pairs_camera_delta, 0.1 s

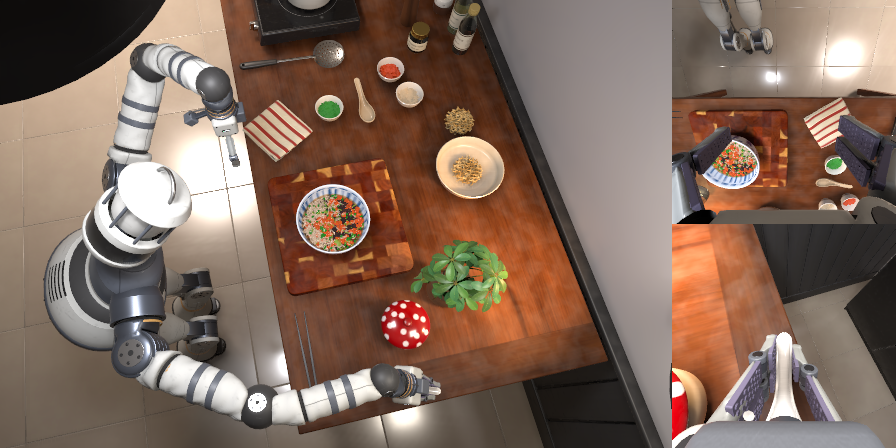R 234 418 1265, 57 35 75, -11 93 -35, 16. L -253 -202 1233, -2 35 94, -22 -92 33, 120. Camera 1382, 2 -35 -94

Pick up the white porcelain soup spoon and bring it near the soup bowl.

R: position x=-12 y=-38 z=-32 rotation rx=+0.1 ry=-1.4 rz=-3.8 grip=-16 | L: position x=+0 y=+0 z=+0
